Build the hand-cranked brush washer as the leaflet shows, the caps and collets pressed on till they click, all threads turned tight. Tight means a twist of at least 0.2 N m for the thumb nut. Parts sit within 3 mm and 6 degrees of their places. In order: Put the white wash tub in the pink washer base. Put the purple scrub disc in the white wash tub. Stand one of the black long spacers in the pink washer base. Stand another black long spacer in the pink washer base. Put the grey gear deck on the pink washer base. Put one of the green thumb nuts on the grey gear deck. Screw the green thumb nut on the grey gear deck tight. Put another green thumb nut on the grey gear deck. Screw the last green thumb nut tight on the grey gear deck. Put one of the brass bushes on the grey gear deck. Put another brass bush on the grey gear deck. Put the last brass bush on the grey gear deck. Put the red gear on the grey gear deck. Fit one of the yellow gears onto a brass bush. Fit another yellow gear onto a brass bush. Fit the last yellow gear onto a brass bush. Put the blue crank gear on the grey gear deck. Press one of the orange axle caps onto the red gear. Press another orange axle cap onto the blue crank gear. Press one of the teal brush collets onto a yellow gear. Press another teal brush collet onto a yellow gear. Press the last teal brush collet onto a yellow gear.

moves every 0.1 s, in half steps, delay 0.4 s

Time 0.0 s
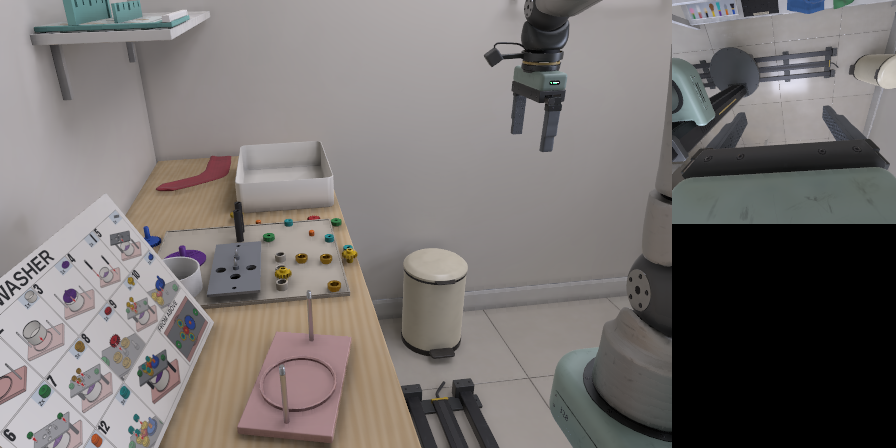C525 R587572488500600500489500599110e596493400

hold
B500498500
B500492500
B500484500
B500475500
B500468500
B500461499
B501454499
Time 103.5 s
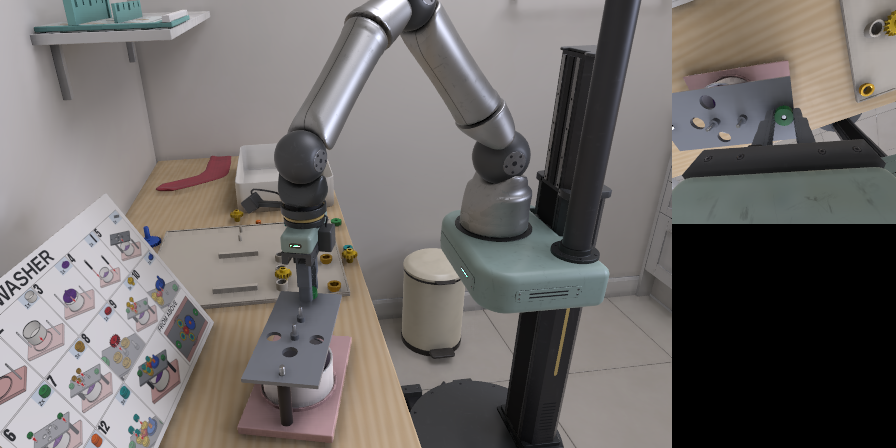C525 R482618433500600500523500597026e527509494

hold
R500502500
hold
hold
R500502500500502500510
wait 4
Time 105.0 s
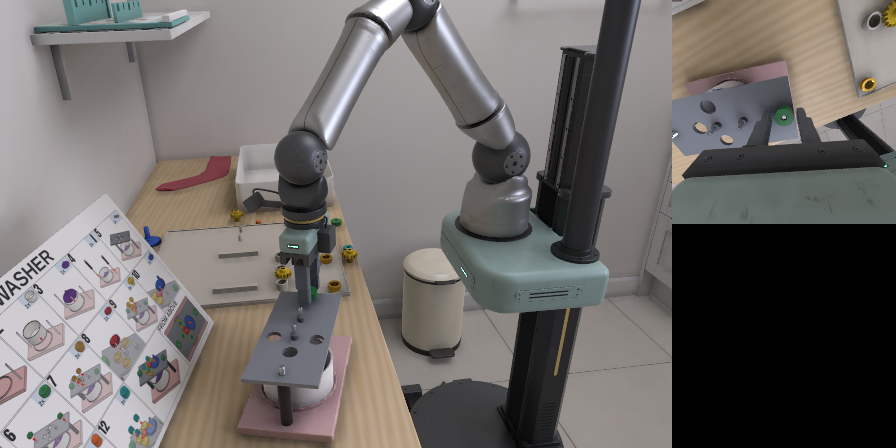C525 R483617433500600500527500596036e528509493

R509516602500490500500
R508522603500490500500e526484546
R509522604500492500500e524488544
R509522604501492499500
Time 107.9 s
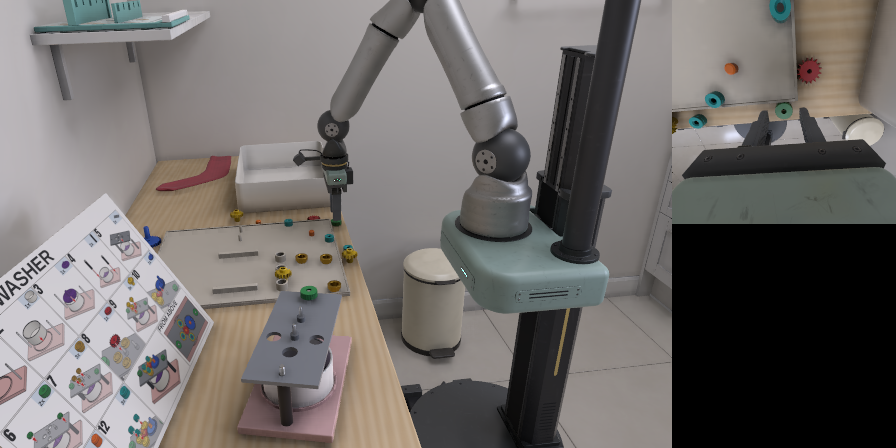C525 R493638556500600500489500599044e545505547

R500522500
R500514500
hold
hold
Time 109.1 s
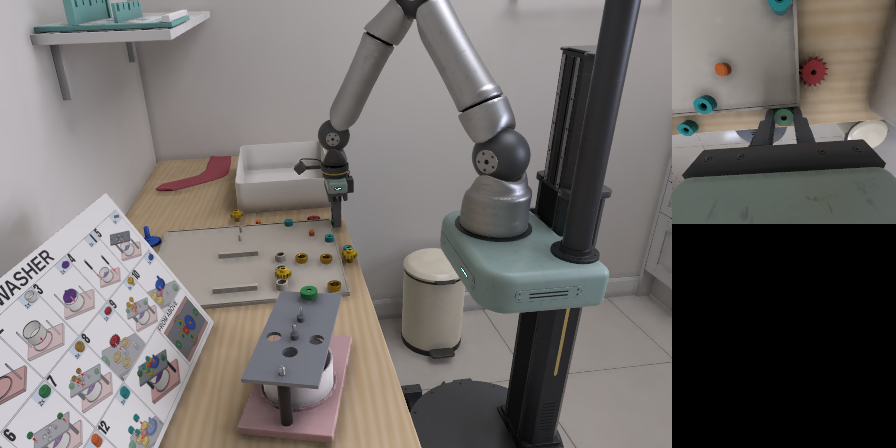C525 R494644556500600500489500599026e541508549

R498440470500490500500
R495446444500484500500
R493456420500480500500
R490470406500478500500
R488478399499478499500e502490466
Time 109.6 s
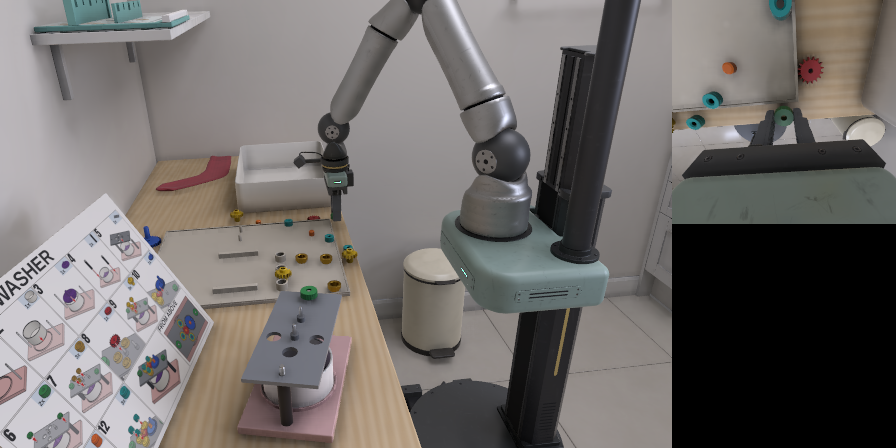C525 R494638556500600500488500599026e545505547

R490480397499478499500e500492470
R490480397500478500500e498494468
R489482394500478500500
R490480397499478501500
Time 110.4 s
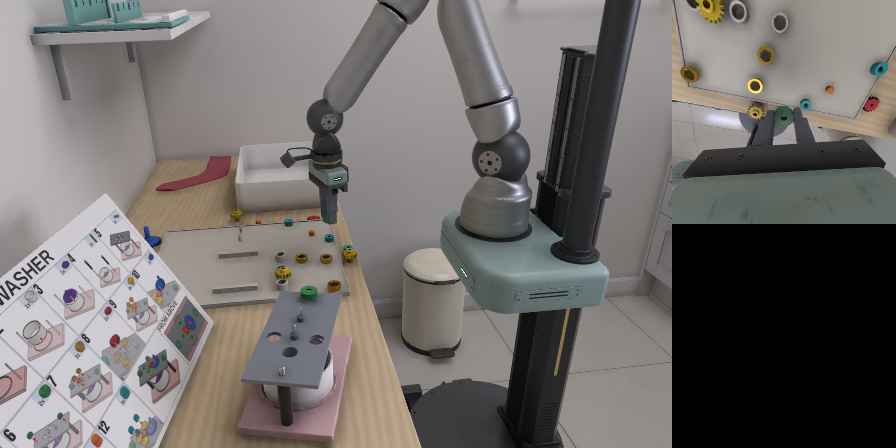C525 R490623516500600501457500590026e549498529

R490480397500478500500
R490482397500480500500
R491480398499480501500
R490480397497478500500e461518477
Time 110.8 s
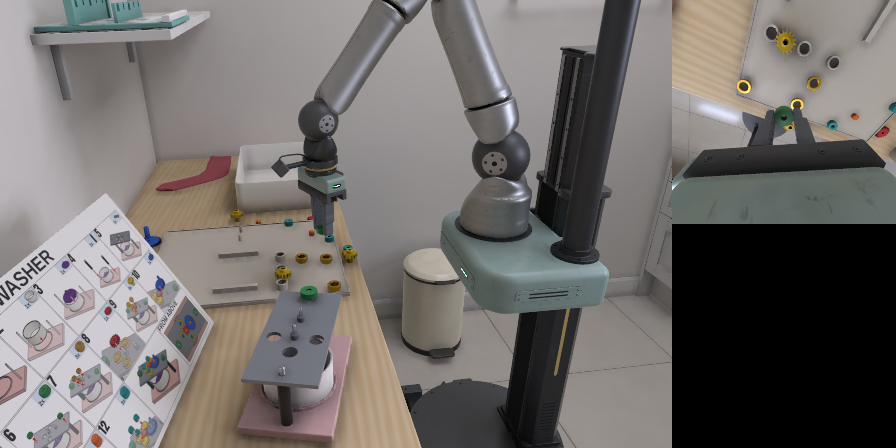C525 R487619493500600500443500582026e546498523

R490480397499478499500e455522475
R490482397500478500500e456524465
R491482396500478500500e459526459
R490482397500478500500e459528456
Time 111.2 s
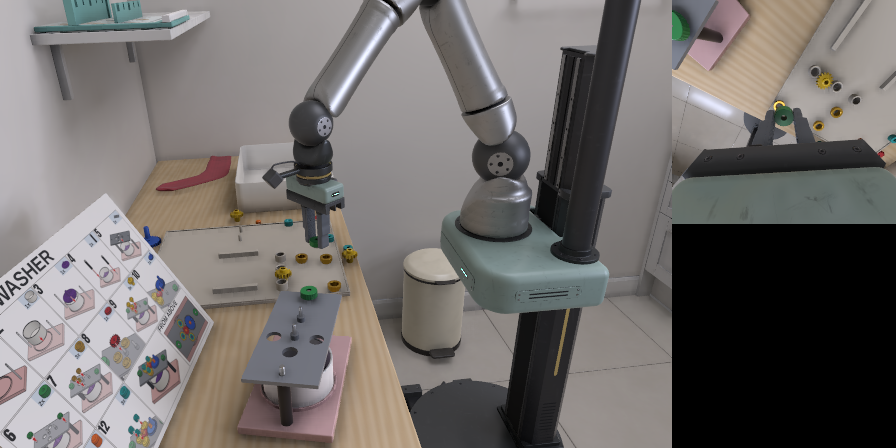C525 R485614470500600500430500571026e539501516

R488480399499478501500e460532452
R490480397499478501500e463534449
R490480397500478500500
R490482397500478500500
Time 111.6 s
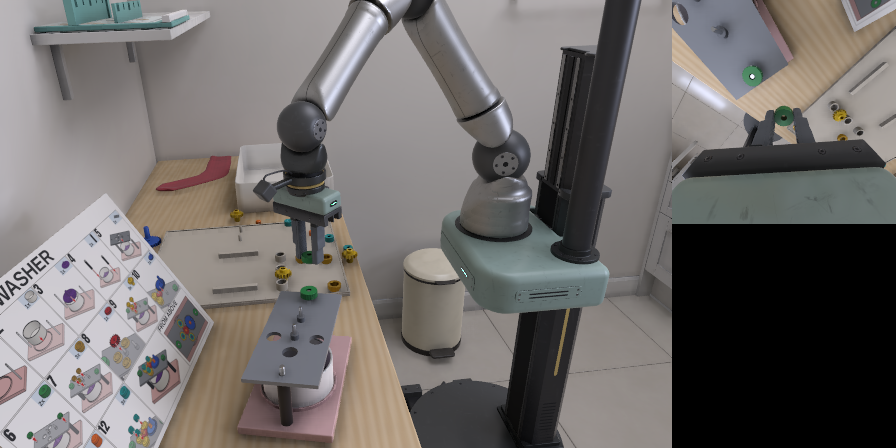C525 R482610447501600500419500558026e529506509

R490482397499478501500
R491482398499478501500
R491484398499480501500
R490496400500480500500
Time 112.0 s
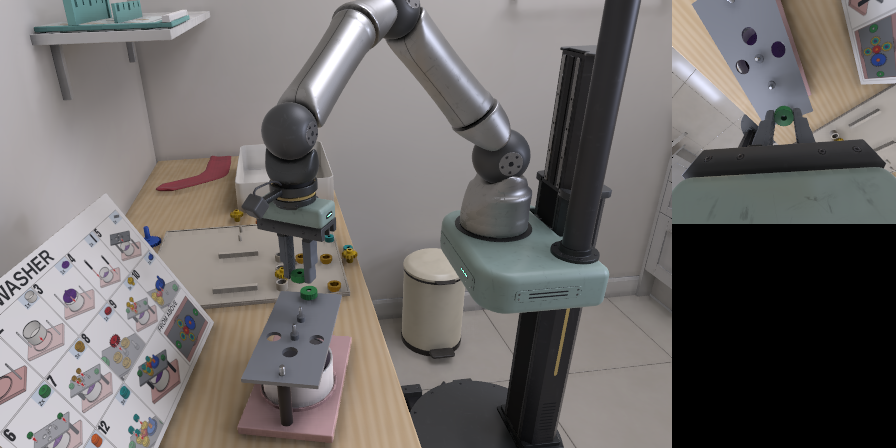C525 R479606424501600501410500543026e520514497

R490510408500480500500
R495534441499484501500
R496552477499490501500e485532484
R497548497e484522499
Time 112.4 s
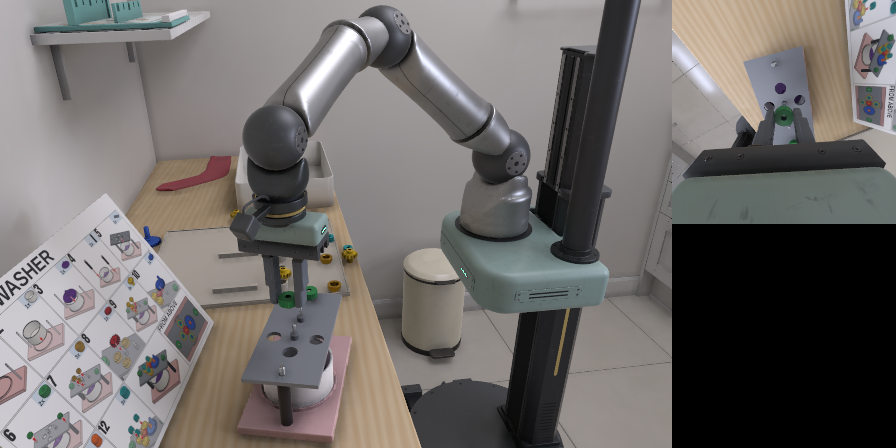C525 R477602401500600500404500528026e515525480

R500534500
R503516500
hold
hold
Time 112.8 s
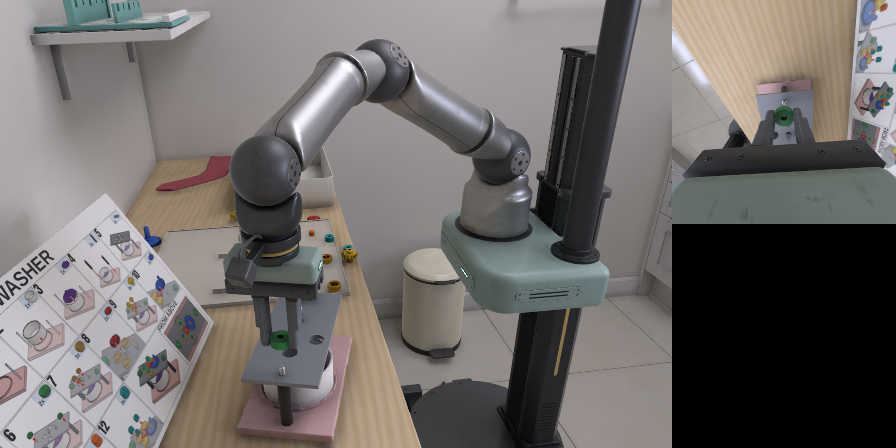C525 R476608387500600500401500516026e512536468

hold
R499500501
R499504501
R499506501
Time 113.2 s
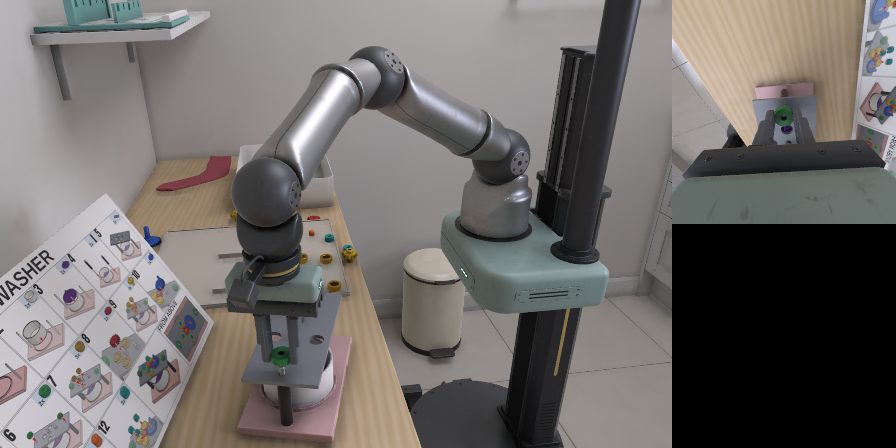C525 R476613387500600500401500516026e511537468

R500508500
R500508500
R500510500
R500512500
R500512500
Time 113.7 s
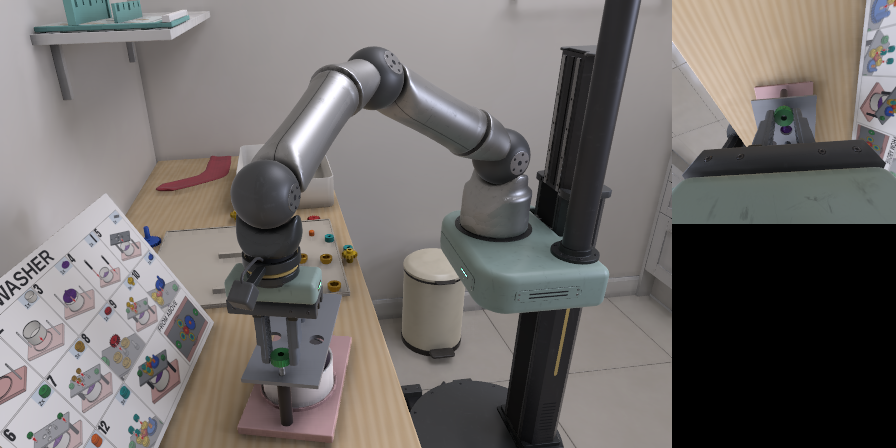C525 R475614387500600500401500516026e511538468

R500510500
R500506500
hold
hold
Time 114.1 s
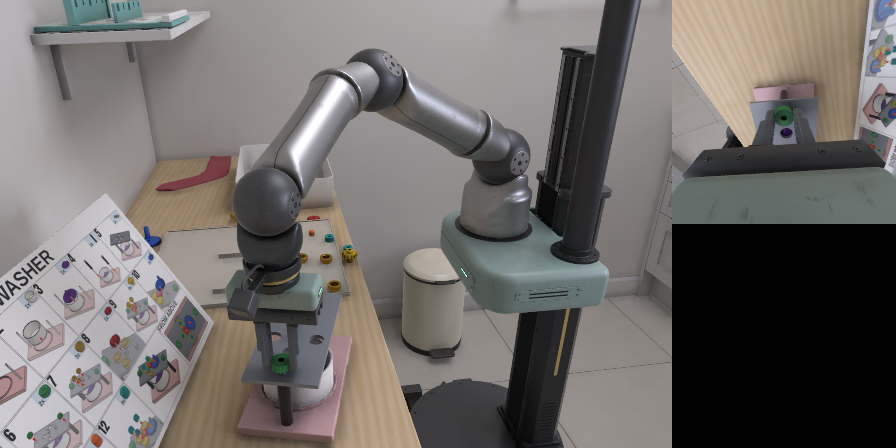C525 R476616387500600500401500516026e511538468

R500506500500550500500
R500506500500600500500
R500506500500614500500
R500506500500610500500e515490490
R499506501500584500500
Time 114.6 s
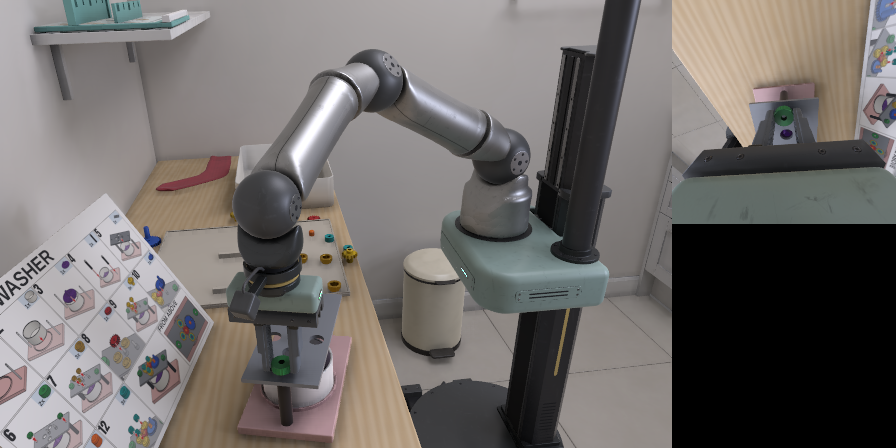C525 R476617387500600500402500521026e511539468

R499504501500556500500
R499504501500544500500
R499504501500540500500
R499504501500540500500
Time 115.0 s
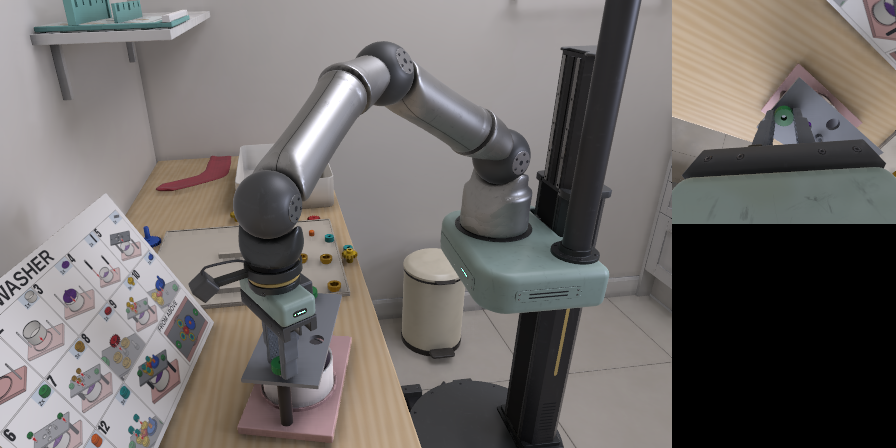C525 R476617387500600500449500586026e515536466

R499504501500546500500
R499504501500572500500
R499504501500602500500e514492488
R499504501501614499500
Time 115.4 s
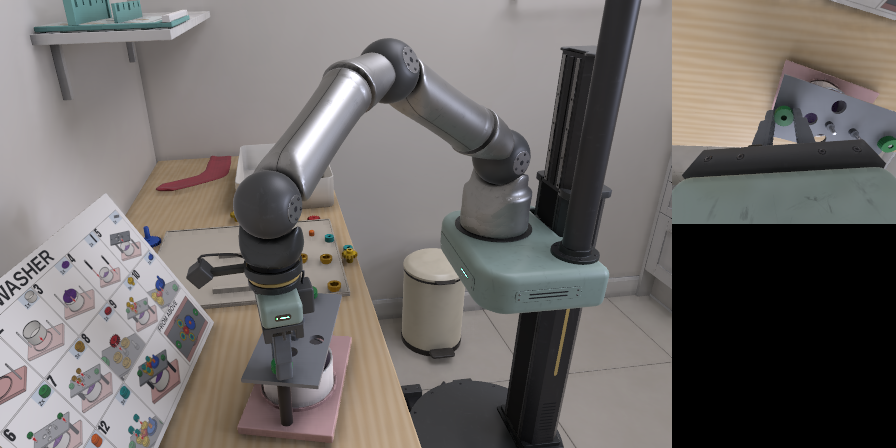C525 R476617387500600500479500598026e517534464

R499504501501612499500
R499504501501586501500
R499504501501556501500
R497504503500542500500
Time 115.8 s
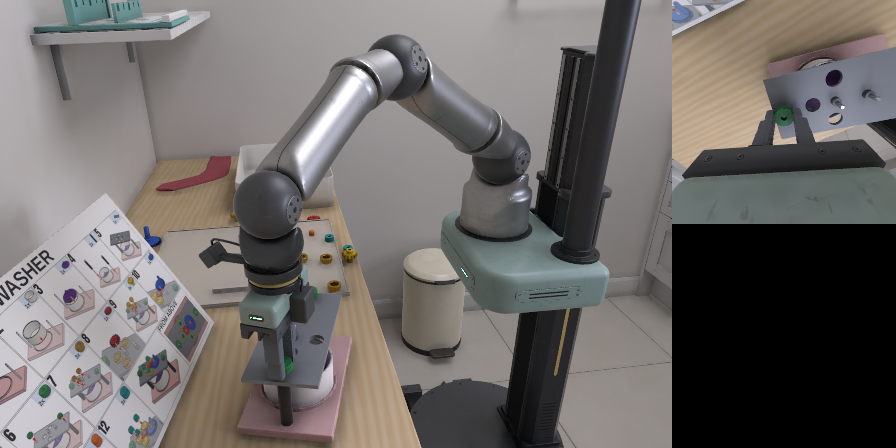C525 R476617387500600500540500592026e519533462

R497504503500540500500
R499504501501540499500
R499504501501538499500
R499504501500538500500
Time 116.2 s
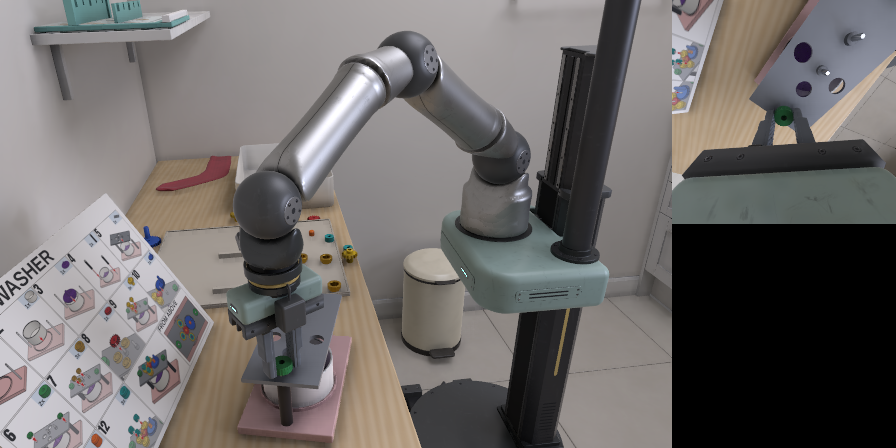C525 R476617387500600500584500555026e523531459

R500504503501540499500e501500499
R500504503501540499500
R500504503501540499500
R500504503501540499500
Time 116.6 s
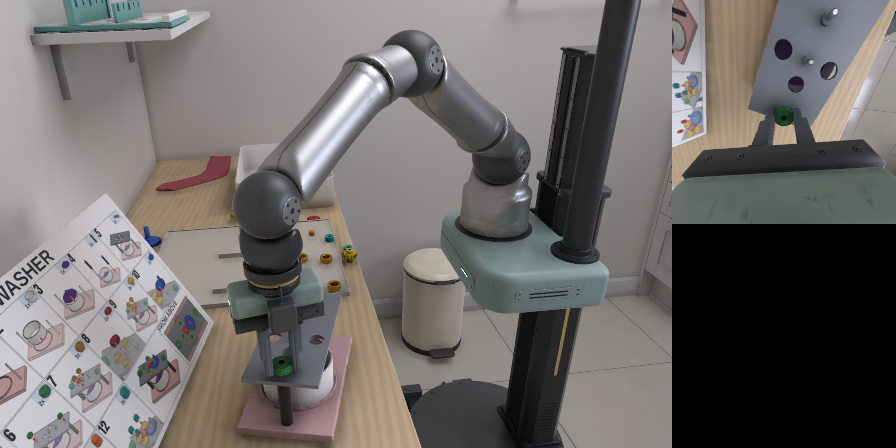C525 R476617387500600499596500528026e525531458

R500504503501536499500
R500504503501524499500
hold
hold
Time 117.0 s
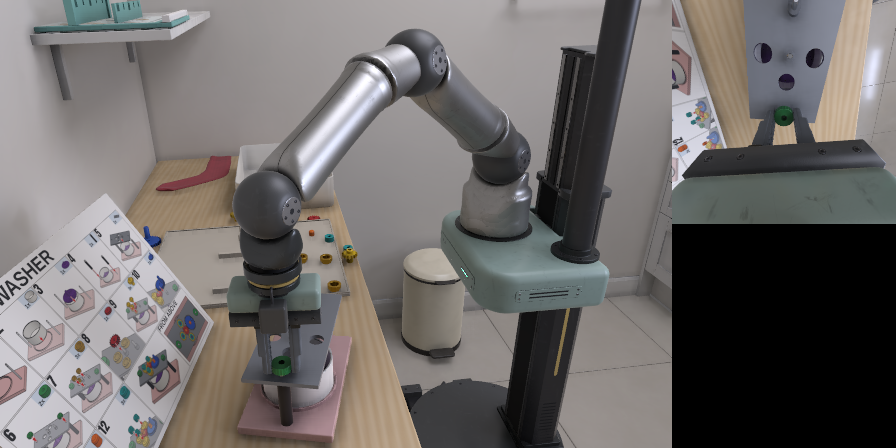C525 R476617387500600499600500498026e526531457

R500500500500500500500
hold
hold
hold
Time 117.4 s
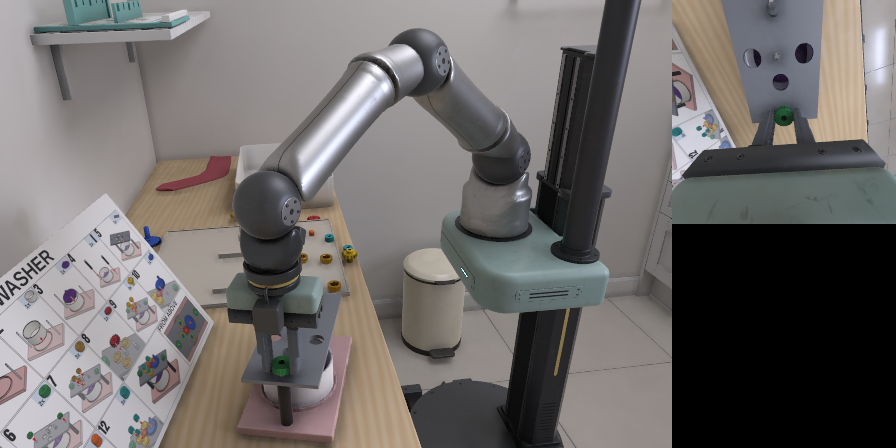C525 R476617387500600500599500484026e527530456

R500500500500500500510
R500500500500500500508
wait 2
R500500500500496500500
R499502501500460500500
R500504503501414499500
R501502501501390499500
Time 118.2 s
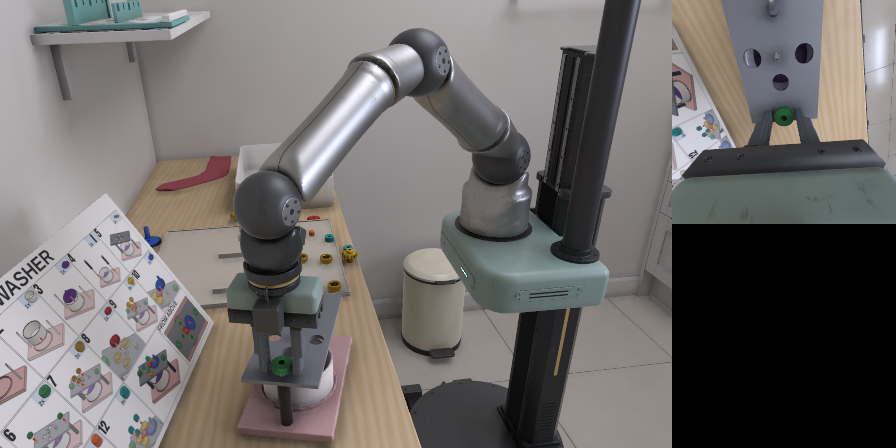C525 R476617387500600500599500484034e527530456

R500500500500384500500
R500500500500384500500
R500502500500384500500e474510519
R500502500499382499500
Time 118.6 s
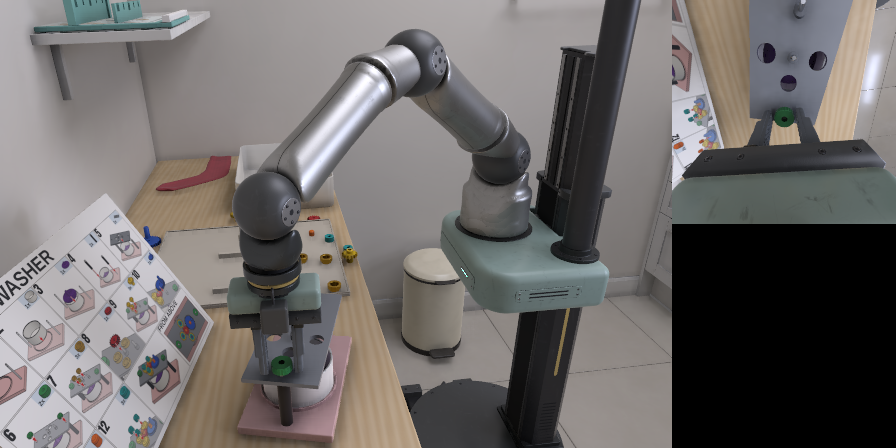C525 R475617387500600500599500517034e525531457

R499500501499384499500
R500500500500384500500
R501500499500384500500
R500500500500384500500
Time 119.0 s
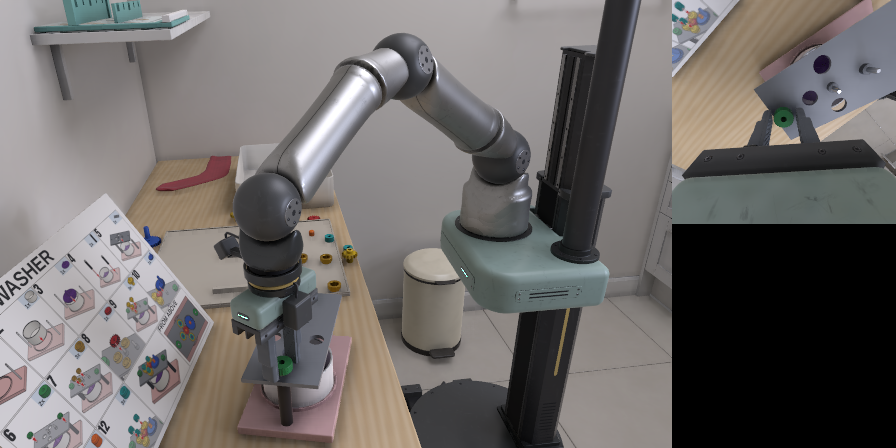C525 R476618387500600501548500588034e520532461

R500500500500384500500e476516516
R500500500500384500500
R499500501500384500500
R500500500500384500500
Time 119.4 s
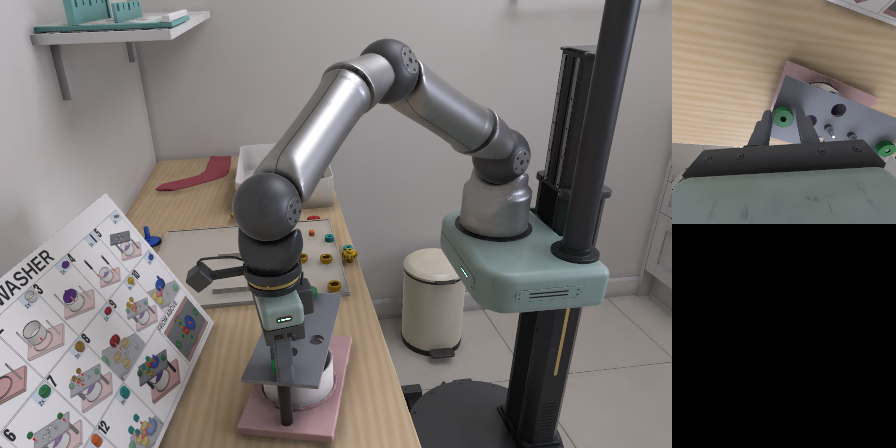C525 R475618387500600500461500592034e516535464

R500500500500384500500
R500500500500382500500e479522513
R500502500500384500500
R500502500499384499500
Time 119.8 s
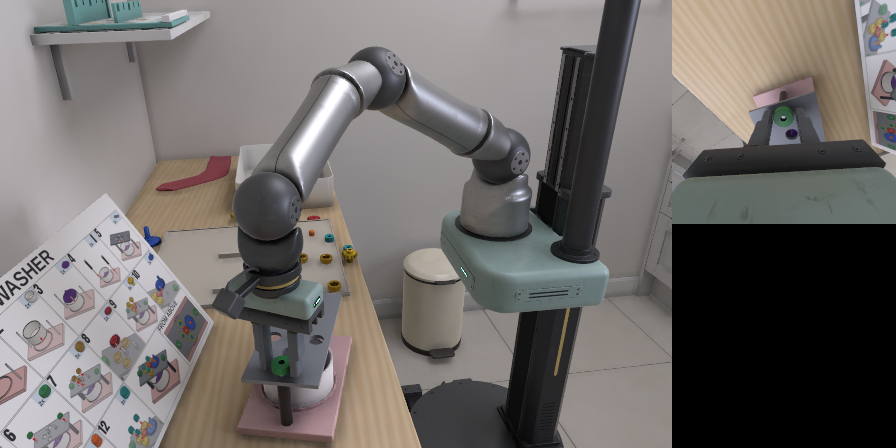C525 R475617387500600500404500527034e511538468

R501500499500384500500
R500500500500384500500
R500500500500384500500e483522509
R500500500500384500500
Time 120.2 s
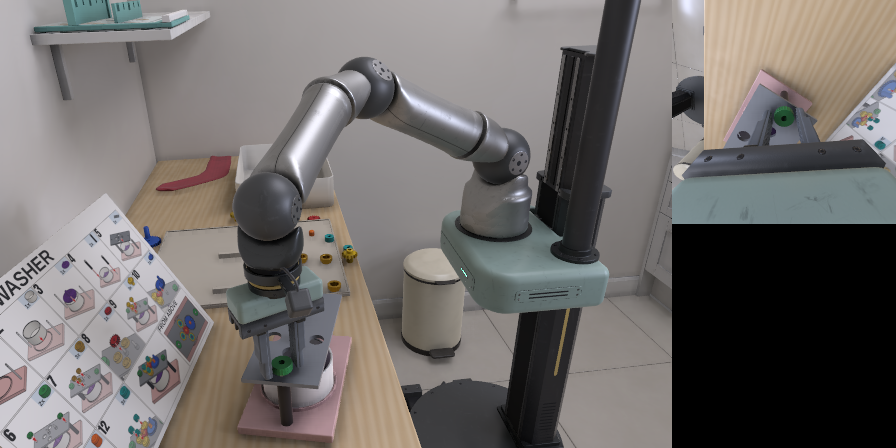C525 R475618387500600500419500441034e507542470

R501500499500384500500
R500500500499384499500
R499500501499386499482e485522508
R500500500500424500500
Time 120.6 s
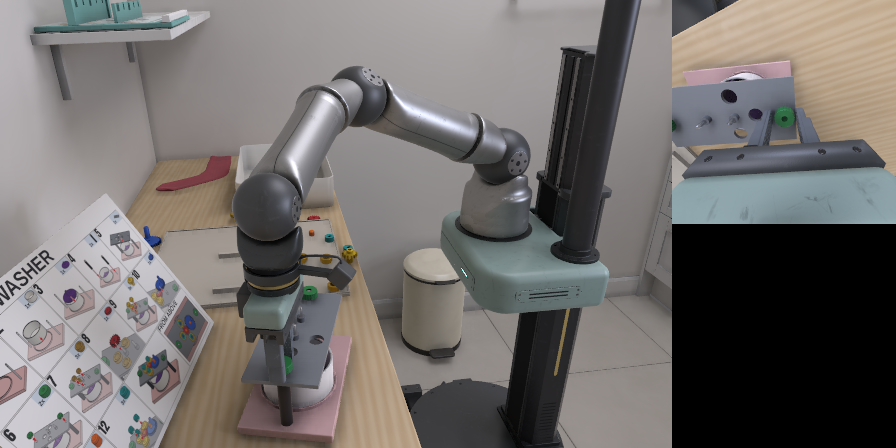C525 R475617387500600500495500400034e504546472

R500500500500472500500
hold
hold
hold
